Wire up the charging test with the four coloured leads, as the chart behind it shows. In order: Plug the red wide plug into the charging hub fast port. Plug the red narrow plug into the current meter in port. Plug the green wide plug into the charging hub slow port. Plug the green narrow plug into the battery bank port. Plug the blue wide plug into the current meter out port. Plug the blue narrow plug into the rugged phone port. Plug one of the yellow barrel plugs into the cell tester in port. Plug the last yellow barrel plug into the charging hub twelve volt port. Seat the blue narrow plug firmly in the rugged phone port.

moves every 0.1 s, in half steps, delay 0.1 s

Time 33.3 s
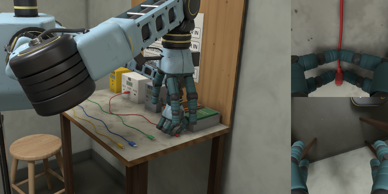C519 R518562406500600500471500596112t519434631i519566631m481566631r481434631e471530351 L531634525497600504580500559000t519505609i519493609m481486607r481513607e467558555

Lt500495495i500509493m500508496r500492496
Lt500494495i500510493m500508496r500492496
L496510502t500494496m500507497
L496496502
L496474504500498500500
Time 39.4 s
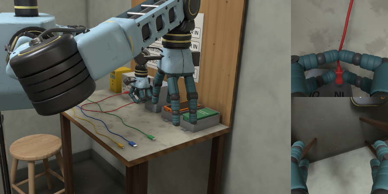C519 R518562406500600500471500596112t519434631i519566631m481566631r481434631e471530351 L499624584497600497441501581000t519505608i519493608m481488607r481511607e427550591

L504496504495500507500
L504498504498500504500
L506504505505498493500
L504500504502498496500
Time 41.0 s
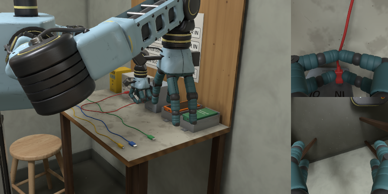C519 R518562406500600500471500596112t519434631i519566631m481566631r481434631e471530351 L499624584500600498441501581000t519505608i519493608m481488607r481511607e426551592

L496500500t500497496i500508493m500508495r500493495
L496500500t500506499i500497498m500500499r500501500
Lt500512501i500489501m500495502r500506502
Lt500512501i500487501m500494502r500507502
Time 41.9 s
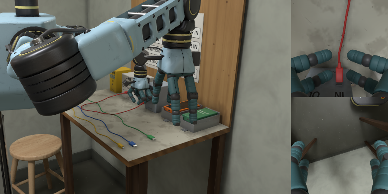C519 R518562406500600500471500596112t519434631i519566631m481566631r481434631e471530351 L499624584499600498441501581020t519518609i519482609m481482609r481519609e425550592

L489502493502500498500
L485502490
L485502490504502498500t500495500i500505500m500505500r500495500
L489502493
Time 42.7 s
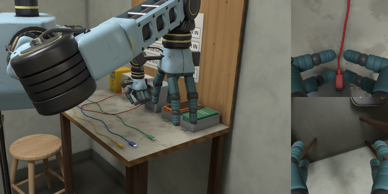C519 R518562406500600500471500596112t519434631i519566631m481566631r481434631e471530351 L496625582500600500441500581008t519512609i519488609m481488609r481512609e423550592

Lt500495500i500505500m500505500r500495500
Lt500495500i500505500m500505500r500495500
Li500505500m500505500
L502498502t500499500i500502499m500503499r500498499
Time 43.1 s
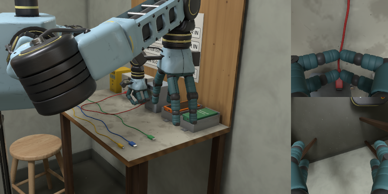C519 R518562406500600500471500596112t519434631i519566631m481566631r481434631e471530351 L496625582500600500441500581000t519506609i519493609m481493609r481507609e423550592

L506498505t500498499i500503498m500503498r500497498
L507498507i500503498
L509500507m500503498
L511498509i500503498
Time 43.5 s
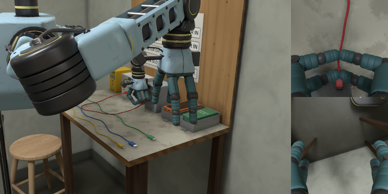C519 R518562406500600500471500596112t519434631i519566631m481566631r481434631e471530351 L497625583500600500442500581000t519506609i519493609m481494610r481507609e423550592

L511498511
L511496511
L509496511t500499499r500498499
hold
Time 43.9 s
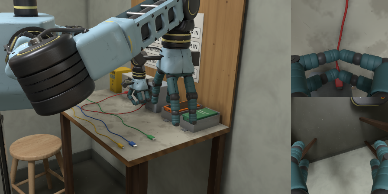C519 R518562406500600500471500596112t519434631i519566631m481566631r481434631e471530351 L497625583499600500442500581000t519506609i519494609m481492612r481505608e424551592

hold
Li500502498
hold
Lm500507493
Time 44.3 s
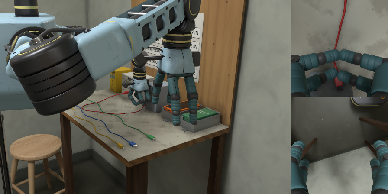C519 R518562406500600500471500596112t519434631i519566631m481566631r481434631e471530351 L498626583499600500442500581000t519506609i519494609m481490614r481504608e425551592

hold
Lt500499499
L503492508m500508493
L501490508
L501488510
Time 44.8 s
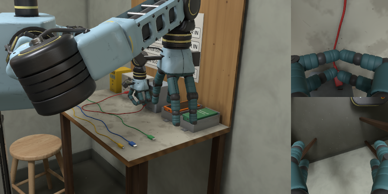C519 R518562406500600500471500596112t519434631i519566631m481566631r481434631e471530351 L498626583499600500442500582000t519506609i519493609m481489614r481504608e425551592

L501488510
L501488510
L501488510
Lt500500499
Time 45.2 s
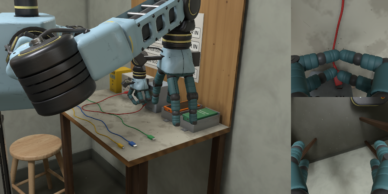C519 R518562406500600500471500596112t519434631i519566631m481566631r481434631e471530351 L498625583499600500442500582000t519506609i519494609m481489614r481504608e424551592

hold
hold
Li500501499
hold
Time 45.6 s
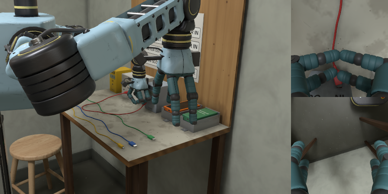C519 R518562406500600500471500596112t519434631i519566631m481566631r481434631e471530351 L497624583499600500442500582000t519507609i519494609m481489614r481504608e424550592

hold
L503492510
L503490510i500502499
L501488512
L501488512
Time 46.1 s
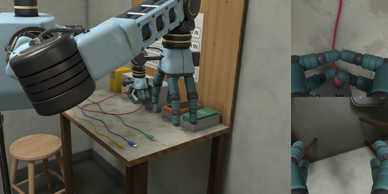C519 R518562406500600500471500596112t519434631i519566631m481566631r481434631e471530351 L497624583499600500442500582000t519507608i519494609m481489614r481504608e424550592

L501488512t500499500
L501490512
hold
L503494512
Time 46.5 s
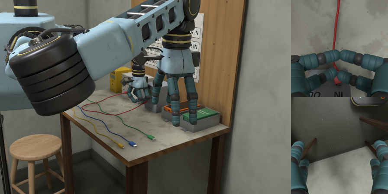C519 R518562406500600500471500596112t519434631i519566631m481566631r481434631e471530351 L497623583499600500442500582000t519507609i519494609m481489614r481504608e423550592

hold
Lt500498499
hold
hold
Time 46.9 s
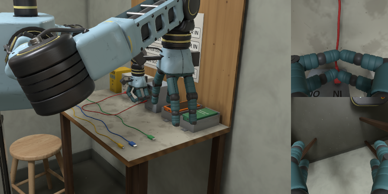C519 R518562406500600500471500596112t519434631i519566631m481566631r481434631e471530351 L496622583500600500442500582000t519507609i519494609m481491612r481504608e423550592

Lt500499499
hold
hold
L507498513
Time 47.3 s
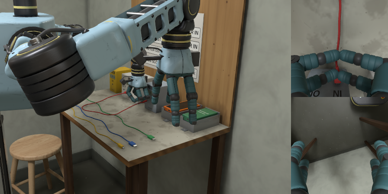C519 R518562406500600500471500596112t519434631i519566631m481566631r481434631e471530351 L496622583500600500442500582000t519507609i519494609m481491611r481504608e423550592

L509498513
L511498513
L511498513
L513498514
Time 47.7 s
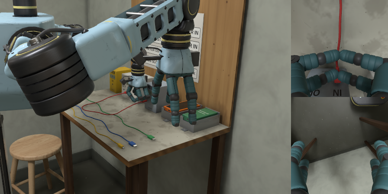C519 R518562406500600500471500596112t519434631i519566631m481566631r481434631e471530351 L496622583500600500442500582000t519507609i519494609m481492611r481504608e423550592

L512500516
L512502516m500505497
hold
L509500513
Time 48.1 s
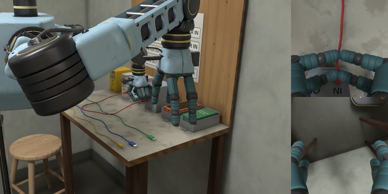C519 R518562406500600500471500596112t519434631i519566631m481566631r481434631e471530351 L497622584500600500442500582000t519507609i519494609m481492610r481505608e423550592

Li500501499
hold
Lt500500499
hold
L507500511
L501500506t500499500
L496500504
L494500501
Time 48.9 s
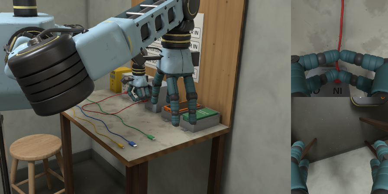C519 R518562406500600500471500596112t519434631i519566631m481566631r481434631e471530351 L497622584500600500442500581000t519507608i519494609m481492611r481505608e423550592

Lm500504497
L494498501500498500500t500504500i500497500m500499498r500504501
L494494501t500511500i500489500m500492498r500512501
L489484495t500514500i500485500m500487499r500515501
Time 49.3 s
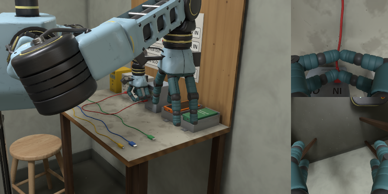C519 R519562406500600500471500596112t519434631i519566631m481566631r481434631e471530351 L497622584500600500442500581000t519507609i519493609m481492610r481505608e422549593

L484468484500502500500r500513500
L479448459500512500500m500492500e485478506
L480438433500526502500i500497500
L489448406500544502500
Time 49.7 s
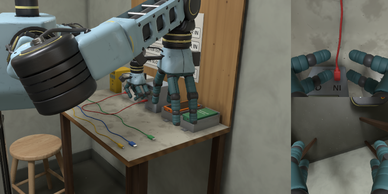C519 R519562406500600500471500596112t519434631i519566631m481566631r481434631e471530351 L495618582500600500443500582025t519521609i519479609m481481609r481520609e420548593

L502468392500560504500
L515488389500570504500t500499500i500501500
L522502394500574504500
L524508400500574502500
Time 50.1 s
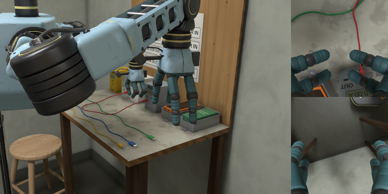C519 R518562406500600500471500596112t519434631i519566631m481566631r481434631e471530351 L494611566499600501469499595027t519521609i519479609m481479609r481521609e424547593

L521510404500574502500
L521508408500574502500e564508473
L520508410500574502500e568504468
L523508408500574502500
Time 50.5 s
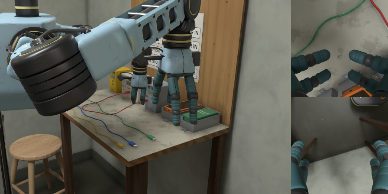C519 R518562406500600500471500596112t519434631i519566631m481566631r481434631e471530351 L498613550498600502511499599025t519520609i519480609m481479609r481521609e435549589

L525510406500574502500
L525512402500574502500
L526518398500574502500
L524534400500568502500
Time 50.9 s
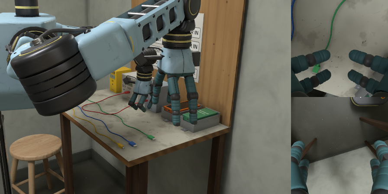C519 R519562406500600500471500596112t519434631i519566631m481566631r481434631e471530351 L503614534497600503551499586025t519520609i519480609m481479609r481521609e446550582

L520548412500558502500
L513554439500540500500
L508548467498524500500
L501532488
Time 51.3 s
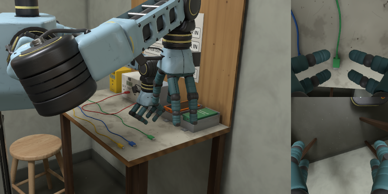C519 R519562406500600500471500596112t519434631i519566631m481566631r481434631e471530351 L507621519496600505578500563025t519520609i519480609m481479609r481521609e457554572

L498516498
hold
hold
hold
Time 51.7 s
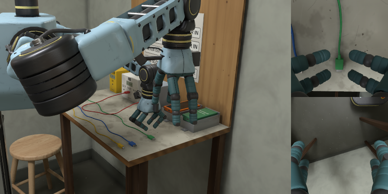C519 R519562406500600500471500596112t519434631i519566631m481566631r481434631e471530351 L507625517497600504580500559025t519520609i519480609m481479609r481521609e457556570

hold
hold
L498500504
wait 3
L498512502
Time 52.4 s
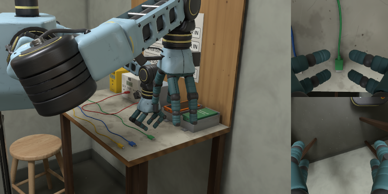C519 R519562406500600500471500596112t519434631i519566631m481566631r481434631e471530351 L507625518497600504580500560025t519520609i519480609m481479609r481521609e457556571

L496524500500502498500
L496538500
L498542500
L498540502
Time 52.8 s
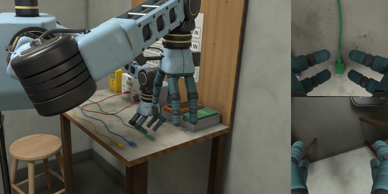C519 R519562406500600500471500596112t519434631i519566631m481566631r481434631e471530351 L507629518497600504581500559025t519520609i519480609m481479609r481521609e457558570

L498534502
L498524502500500500500
L498516502t500495500i500505500m500505500r500495500
L498514502m500504501r500496501
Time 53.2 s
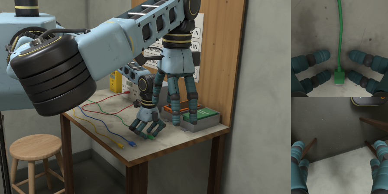C519 R518562406500600500471500596112t519434631i519566631m481566631r481434631e471530351 L507634518498600504581500559025t519520609i519480609m481479608r481521608e457560569

hold
Lt500495500i500505500m500503501r500497501
Li500504501m500503502r500497502
Lt500496501i500504501m500503502r500497502
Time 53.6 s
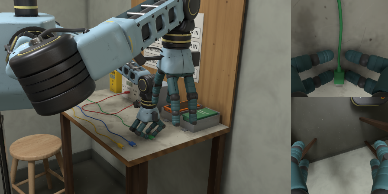C519 R518562406500600500471500596112t519434631i519566631m481566631r481434631e471530351 L507634518498600503581500559013t519514608i519485608m481484607r481516607e457560569

Lt500496501i500504501m500498502r500502502
Lt500496501i500504501
Lt500495500i500505500
Lt500495500
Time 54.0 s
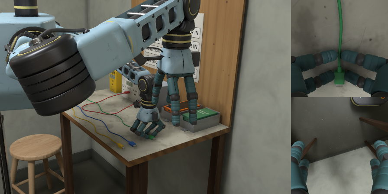C519 R518562406500600500471500596112t519434631i519566631m481566631r481434631e471530351 L507635518498600504581499559002t519509609i519490608m481485607r481515607e457560569

Li500504501
Lt500496501i500504501
Lt500496501
Lt500500501i500500501m500498502r500502502
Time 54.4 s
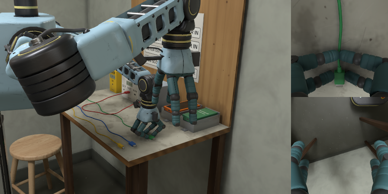C519 R518562406500600500471500596112t519434631i519566631m481566631r481434631e471530351 L507634518498600504581499559000t519506609i519492609m481484607r481516607e457560569

Lt500496497i500507495m500506498r500494498
Lt500492493i500514489m500513493r500487493
L496508502t500489489i500518484m500517488r500483488
L496494502t500489490i500517485m500515489r500485489
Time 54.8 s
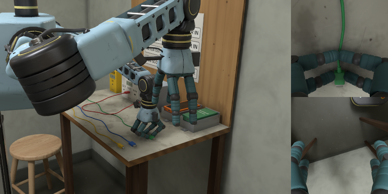C519 R518562406500600500471500596112t519434631i519566631m481566631r481434631e471530351 L507635518498600504581500559000t519505608i519493608m481486606r481514606e457560569

L496474504t500489491
L493440509500494500500m500514490r500486490e498466518
L488410521500488500500
L470406551500472500500
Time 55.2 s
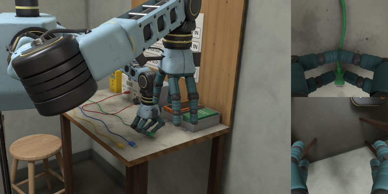C519 R519562406499600500471500596112t519434631i519566631m481566631r481434631e471530351 L507629518497600504580500560000t519505608i519493608m481487606r481513606e457559570

L452422585500456500500
L439452614500440500500
L433480625500430500500
L431498625500426500500
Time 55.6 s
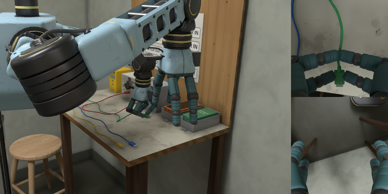C519 R519562406500600500471500596112t519434631i519566631m481566631r481434631e471530351 L500618532498600503563499578000t519505608i519493608m481487606r481513606e448552580

L434506621500426500500
L434508617500426500500
L437506613500426500500
L437508613500426500500
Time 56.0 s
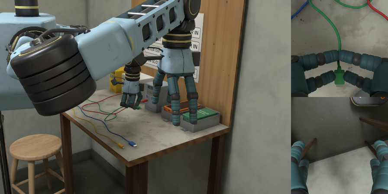C519 R518562406500600500471500596112t519434631i519566631m481566631r481434631e471530351 L489618551497600501525500597000t519505608i519493608m481487606r481513606e429550591

L439506614500426500500
L438508618500426500500
L438508622500426500500
L441510630500428500500
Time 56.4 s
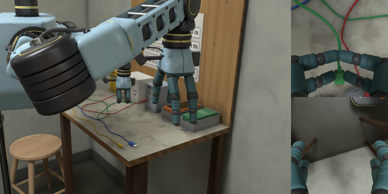C519 R518562406500600500471500596112t519434631i519566631m481566631r481434631e471530351 L479620570497600499483500599000t519505608i519493608m481487606r481513606e412546594

L454512636502432498500
L485516631502444500500
L517518615502456500500
L536516587502474500500
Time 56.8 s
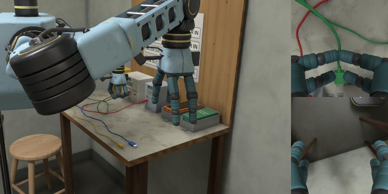C519 R518562406500600500471500596112t519434631i519566631m481566631r481434631e471530351 L473622592498600498448500585000t519505608i519493608m481487606r481513606e401543595

L540512555
L527506527
L515502510
hold
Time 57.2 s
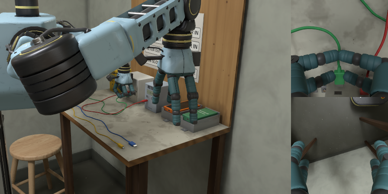C519 R519562406500600500471500596112t519434631i519566631m481566631r481434631e471530351 L479624602498600498441500581000t519505608i519493608m481487606r481513606e407545595

L500500498500500498500
Le504496500
hold
hold
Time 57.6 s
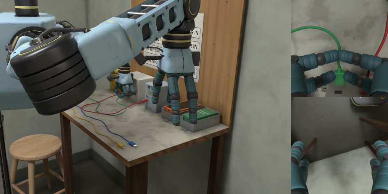C519 R518562406500600500471500596112t519434631i519566631m481566631r481434631e471530351 L479624602498600498441500581000t519505608i519493608m481487606r481513606e408546595

L498498500
hold
L502498502500502500500
L509500505500504502500
L515502508500506502500
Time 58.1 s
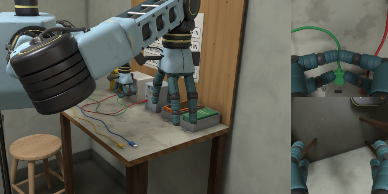C519 R518562406500600500471500596112t519434631i519566631m481566631r481434631e471530351 L480624602498600498441500581000t519505608i519493608m481487606r481513606e408545595

L517502510
L515500512
L513498510
L513498512
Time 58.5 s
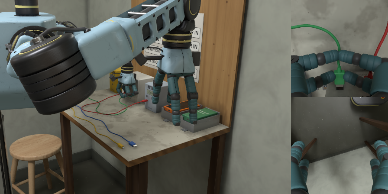C519 R519562406500600500471500596112t519434631i519566631m481566631r481434631e471530351 L482625604497600498443500582000t519505608i519493608m481487606r481513606e411546595

L515498512
L517500512
L517500512
L515500512
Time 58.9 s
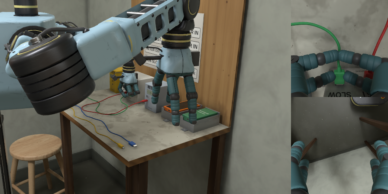C519 R518562406500600500471500596112t519434631i519566631m481566631r481434631e471530351 L484624605497600498443500582000t519505608i519493608m481487606r481513606e414547594

hold
hold
hold
hold
L504500502
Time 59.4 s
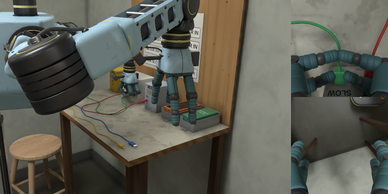C519 R518562406500600500471500596112t519434631i519566631m481566631r481434631e471529351 L485624606497600499443500582000t519505608i519493608m481487607r481513607e415547594

L498500500
L498500498
L498500498
L498498498t500496494i500510490m500510493r500490493
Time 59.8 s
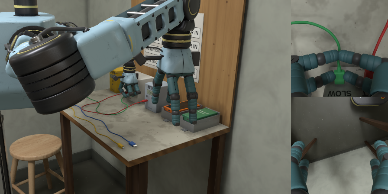C519 R518562406500600500471500596112t519434631i519566631m481566631r481434631e471529351 L485625606498600499443500582000t519505608i519493608m481487606r481513607e414547594

L498494498t500507499i500497497m500500499r500499499
L491482495t500514501i500487501m500493502r500506502
L481468492500498500500t500516502i500485502m500492502r500507502
L457448491500486500500m500492503r500507502
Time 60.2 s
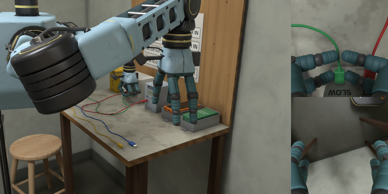C519 R519562406500600500471500596112t519434631i519566631m481566631r481434631e471530351 L484623605497600498443500582009t519513608i519488607m481484607r481516608e414547594

L434438494500472500500t500505501i500494501m500496502r500504501
L417444506498452500500
L411462520498438500500m500501500
L414482530498428502500
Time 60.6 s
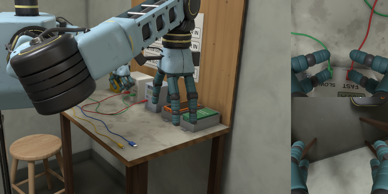C519 R518562406500600500471500596112t519434631i519566631m481566631r481434631e471530351 L474614605498600498430500571026t519521609i519479609m481478610r481521609e403542595

L419494537498424502500m500501499r500499500
L425500538498424502500t500497498i500504498m500504497r500496498
L429504538498424500500t500499500i500501500m500501500r500499500e447486488
L431504536498424500500t500496498i500505498m500505498r500495498e451488488
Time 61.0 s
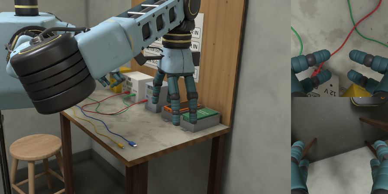C519 R518562406500600500471500596112t519434631i519566631m481566631r481434631e471530351 L461613611499600497407500536023t519520608i519481608m481480608r481520608e392538593

L434504535498424500500t500500501i500500501m500499501r500500501e453492487
L434504535498424500500m500500501
L434504535500424500500t500501501
L431504536500424502500
